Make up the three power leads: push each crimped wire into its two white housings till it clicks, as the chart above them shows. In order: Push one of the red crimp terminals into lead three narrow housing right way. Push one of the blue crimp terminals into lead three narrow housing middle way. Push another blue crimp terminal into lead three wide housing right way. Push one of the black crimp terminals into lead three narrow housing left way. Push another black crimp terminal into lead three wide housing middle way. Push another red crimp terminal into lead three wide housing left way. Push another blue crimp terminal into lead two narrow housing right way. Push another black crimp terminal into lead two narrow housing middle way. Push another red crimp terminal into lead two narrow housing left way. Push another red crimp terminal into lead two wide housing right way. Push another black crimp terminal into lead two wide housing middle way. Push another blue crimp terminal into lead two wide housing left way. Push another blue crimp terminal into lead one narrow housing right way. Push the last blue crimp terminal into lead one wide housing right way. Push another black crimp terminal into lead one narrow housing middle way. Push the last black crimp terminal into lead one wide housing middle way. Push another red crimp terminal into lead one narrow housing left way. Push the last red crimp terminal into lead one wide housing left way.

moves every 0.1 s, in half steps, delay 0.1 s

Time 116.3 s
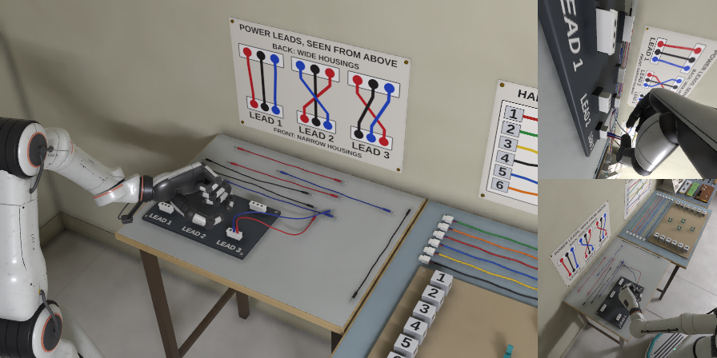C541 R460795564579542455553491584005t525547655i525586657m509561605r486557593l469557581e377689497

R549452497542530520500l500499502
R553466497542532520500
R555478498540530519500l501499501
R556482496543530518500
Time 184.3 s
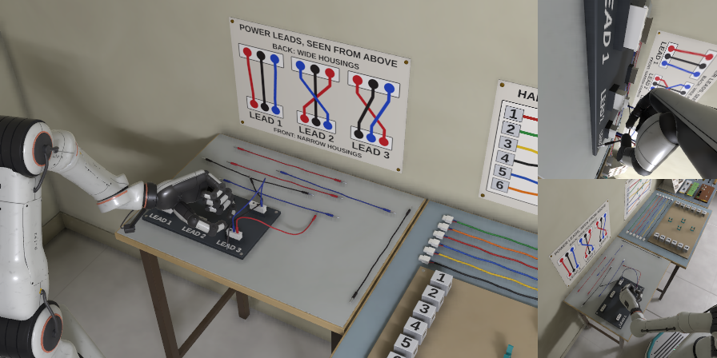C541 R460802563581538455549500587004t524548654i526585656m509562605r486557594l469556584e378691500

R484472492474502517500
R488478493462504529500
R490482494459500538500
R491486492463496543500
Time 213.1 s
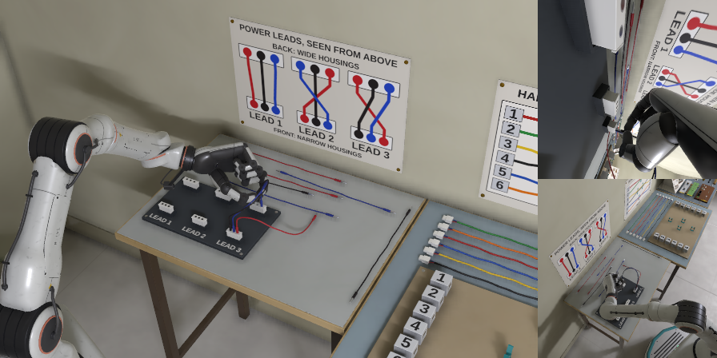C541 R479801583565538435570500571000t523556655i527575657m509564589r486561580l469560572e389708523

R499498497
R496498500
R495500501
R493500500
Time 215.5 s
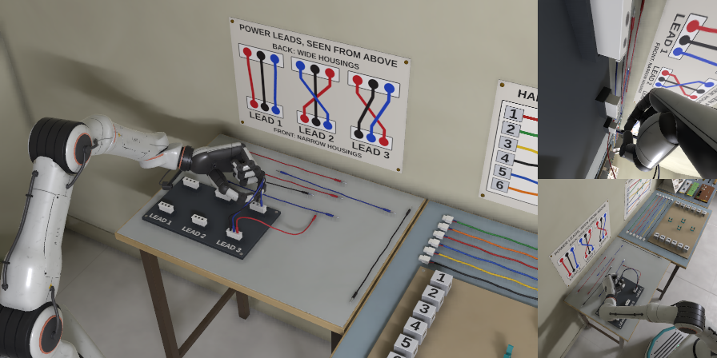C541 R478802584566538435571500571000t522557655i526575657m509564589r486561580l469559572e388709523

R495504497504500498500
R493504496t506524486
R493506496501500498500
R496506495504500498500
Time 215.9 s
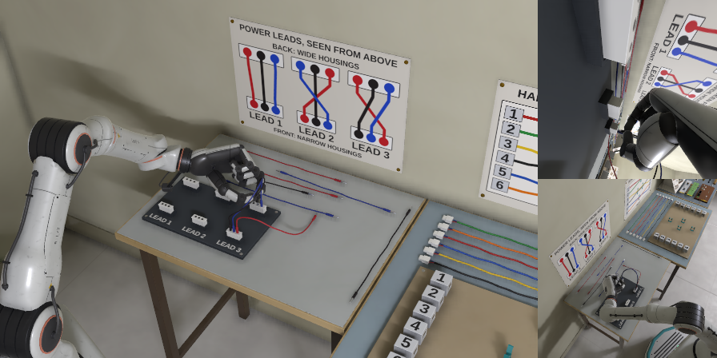C541 R477803584566538435571497571000t522557655i526576658m509564589r486561580l469559572e388709524

R497504498
hold
R498504499
R498506496
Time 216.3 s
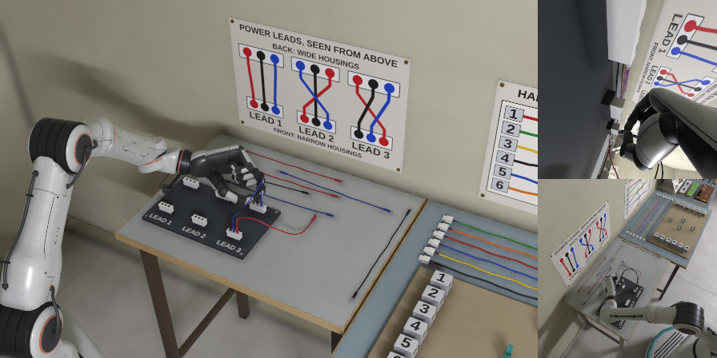C541 R477803584567538436571495571000t522557655i526576658m509564589r486561580l469559572e388709524

R496508495
R494508494
R494508494
R496510495
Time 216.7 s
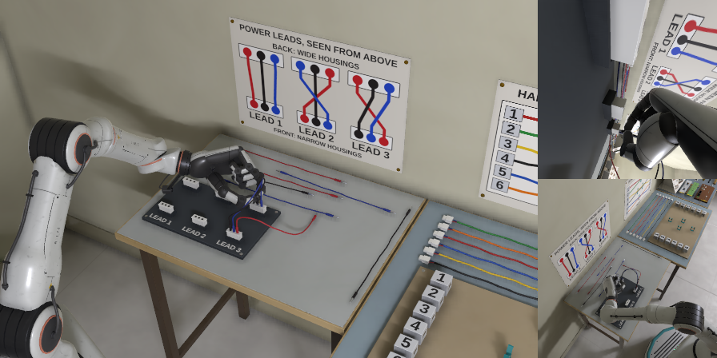C541 R477803583567538436571495571000t522557655i526576658m509564589r486561580l469559572e388709524

hold
R497510498
R498512499
R498512496
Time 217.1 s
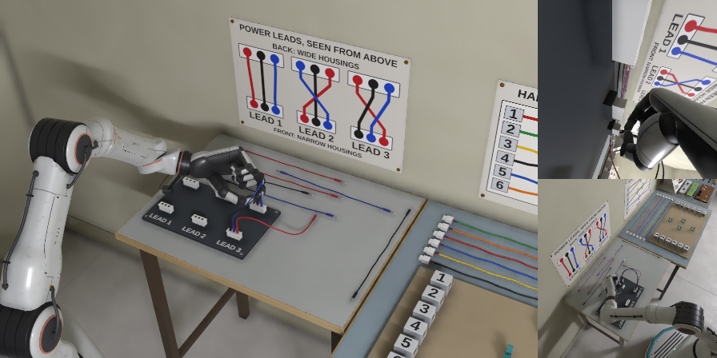C541 R477804584567538436571495570000t521557655i526576658m509564589r486561580l469559572e388709524

R496510495
R494506494
R494506494
R494508494
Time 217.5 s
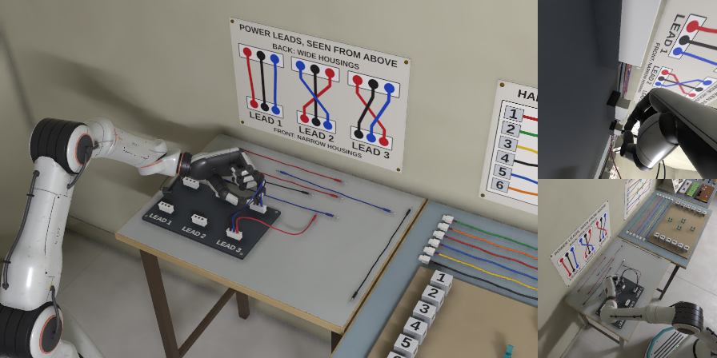C541 R477805583567538436571495571000t522558655i526576658m509564589r486561580l469559572e388710525

R496508495
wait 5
Rt506521487i505478485m500500501l500500501
R496506495t504509493i502490492m500501505r500498505l501498505
Rt503495499i500504497m500499512r500495508l501497510
R495504497t503490501i499509499m500499509r500498507l501498506
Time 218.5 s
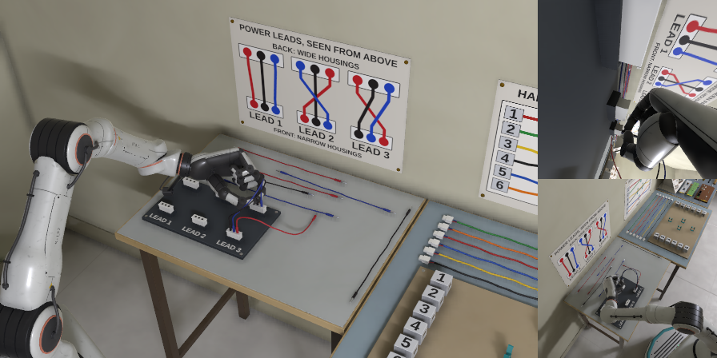C541 R477805583567538436571495571000t522557655i526577657m509564592r486559583l469558576e388710525

R497500498t503489501i499510500m500499506r500499504l500499502
Rt500493501m500500503r500500503l500500502
R499494497t500498499i500502500m500500503r500500503
Ri500499500m500500503r500500503
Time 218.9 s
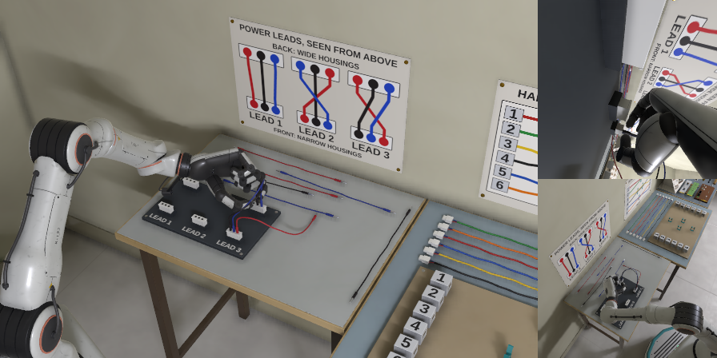C541 R477805583567538436571495571006t525547655i525587657m509562601r486557590l469556581e388710525

R497494501t500501500m500500503r500500503l500500502
R493492503r500500503
R487482511503498499500m500500502l501499501
R481466516507496497500l501499501
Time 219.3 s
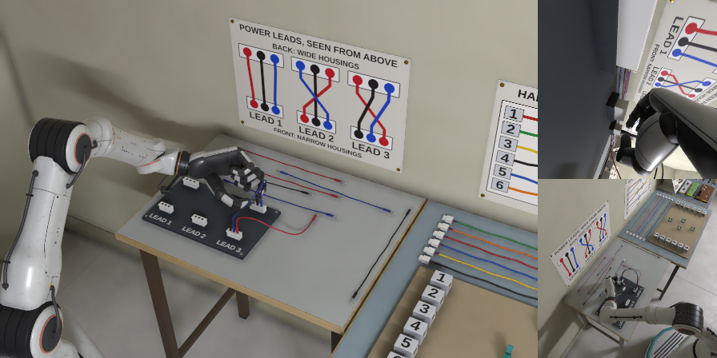C541 R476804584567538436571495571005t525548655i525586657m509562604r486557593l469556584e387710525

R484442516516498500500
R489424510527502505500
R499414502540510508500
R509416493548516513500
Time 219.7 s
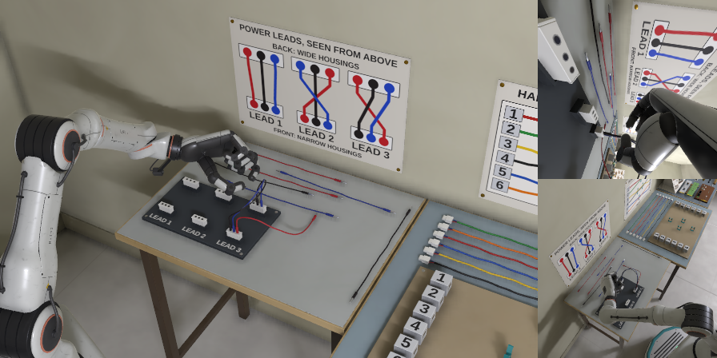C541 R473792588566548443571485569005t525548655i525586657m509562605r486557594l470555585e384703519

R517424487551518516500
R522426483552520517500
R527436479551522516500
R533448476547524514500
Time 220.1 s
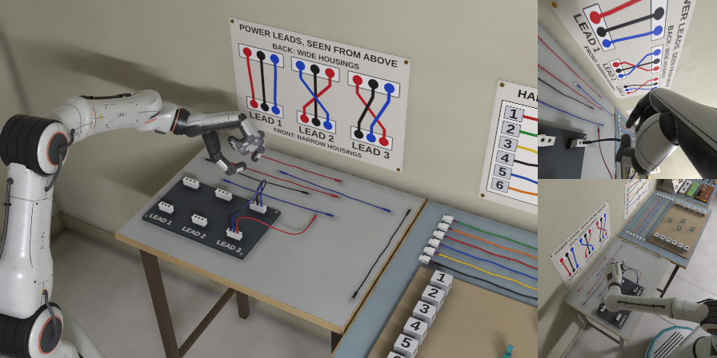C541 R476777586551575458582471549005t525548655i525586657m509562605r486557594l470555585e384694505

R541460471547526514500
R547468465546528516500
R551480461545528515500
R554490460545530515500
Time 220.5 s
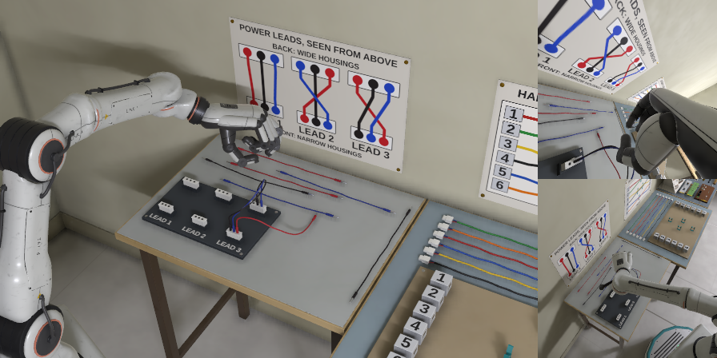C541 R484770581535592480593469520005t525548655i525586657m509562605r486557594l470555585e385690496

R557500459545532515500
R558514458542534516500
R555532458538534518500
R554552460536536517500
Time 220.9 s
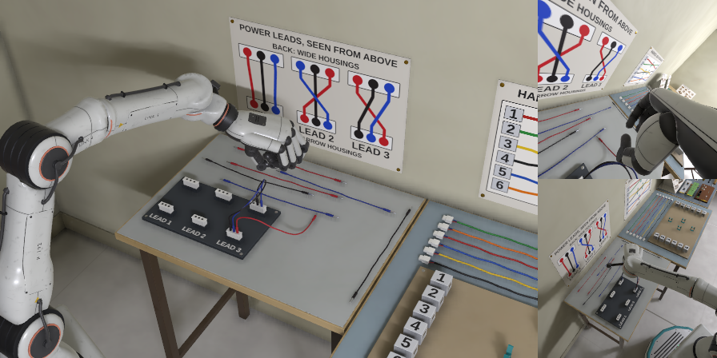C541 R496773574520598504597480487005t525548655i525586657m509562605r486557594l470555585e389689491

R547572465529534517500
R538582471522528518500
R527578481509518512500
R517562487499508506500
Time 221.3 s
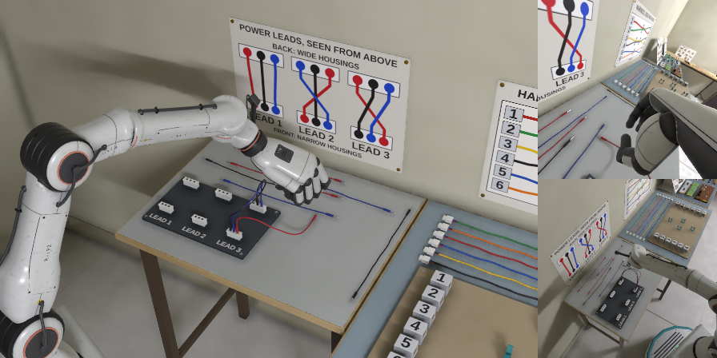C541 R505789569509597521593499462005t525548655i525586657m509562605r486557594l470555585e397692493

R505532491
R500508496
R498496499498500499500
R498498499
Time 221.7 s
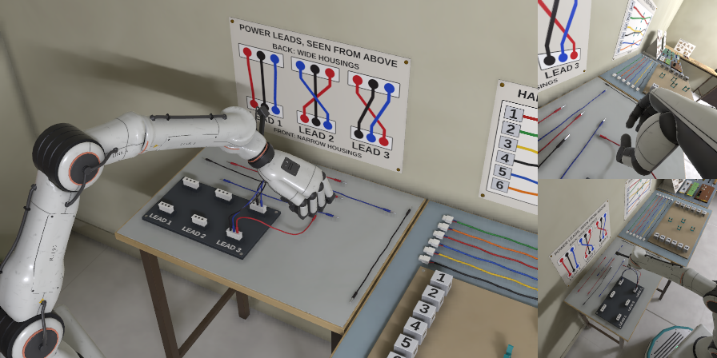C541 R507796567508598519592500461005t525548655i525586657m509562605r486557594l470555585e401695496

hold
hold
hold
R505520510508500495500
R513544524517500491500
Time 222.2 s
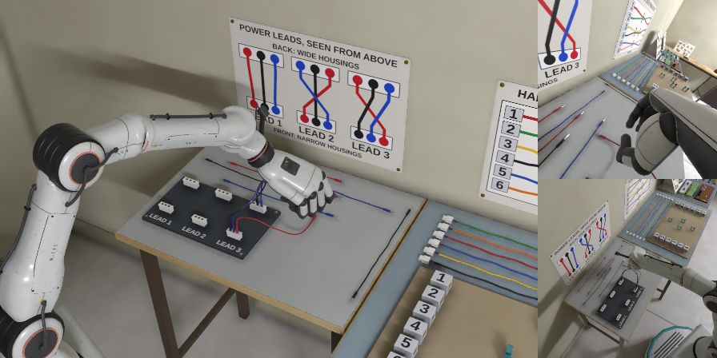C541 R507796568508598519592500461005t525548655i525586657m509562605r486557594l470555585e401695496

R516560528522500490500
R516558528522502490500
R511556521519502492500
R507552516
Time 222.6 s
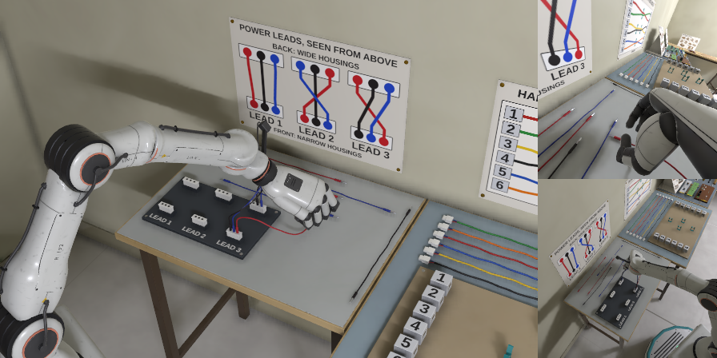C541 R511808575515593533592500460005t525548655i525586657m509562605r486557594l470555585e405698499

R503542507504500498500
R501530503
R499518497
R501508498
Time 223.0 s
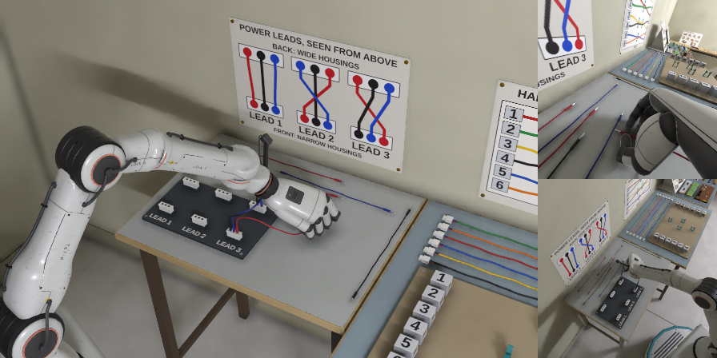C541 R512817577515592535592500460005t525548655i525586657m509562605r486557594l470555585e408702502

hold
R498502499
hold
hold
hold
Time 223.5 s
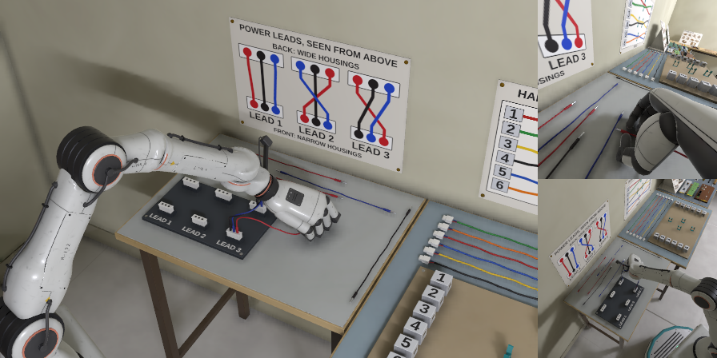C541 R512818577516592536592500460004t525548654i525586657m509562605r486557594l470555585e408702503

Rt499504500i500495500
hold
Ri501495500
Rt500503500i501495500
R501502498i501495500
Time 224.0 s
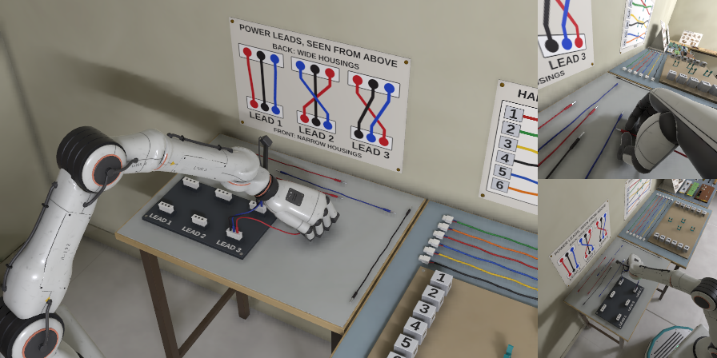C541 R512818577516592536592500460000t524552654i526581657m509562605r486557594l470555585e408702503

Rt500503500i500495500
R499500497t500503500i500496500
R499500497t500503500i500497500
Rt499504500
